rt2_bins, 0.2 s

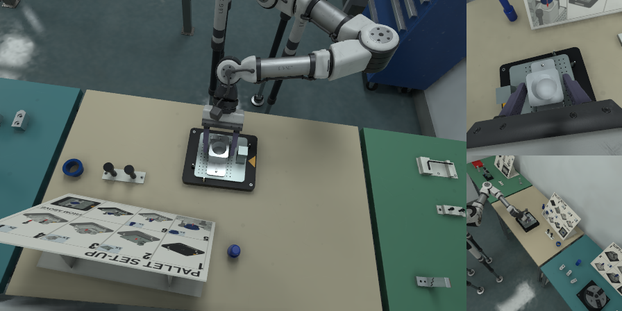R 708 -104 81, 62 0 -78, -1 -100 -1, 68. Base. Camera 1048 -114 777, -42 7 -90, -8 99 11

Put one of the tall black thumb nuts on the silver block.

0 129 127 150 128 130 130 98 128 128 128
